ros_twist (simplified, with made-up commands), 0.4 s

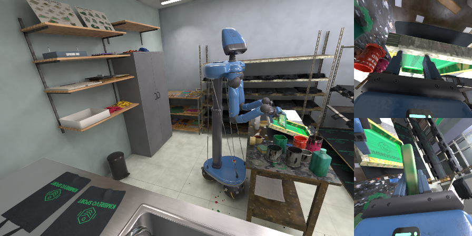R 499 -213 338, 67 60 -43, 67 -24 70, 26. L 448 6 188, 34 0 -94, -1 100 0, 55. Base. Camera 243 -1805 909, -42 83 -36, 91 41 -9

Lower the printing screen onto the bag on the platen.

right_twist: {linear: {x: 0.000, y: 0.000, z: 0.000}, angular: {x: 0.00, y: 0.00, z: 0.00}}
right_gripper: {position: 0.000}
left_twist: {linear: {x: -0.053, y: -0.001, z: -0.182}, angular: {x: -0.01, y: 0.17, z: -0.01}}
left_gripper: {position: 0.055}
cmd_vel: {linear: {x: 0.000, y: 0.000}, angular: {z: 0.000}}
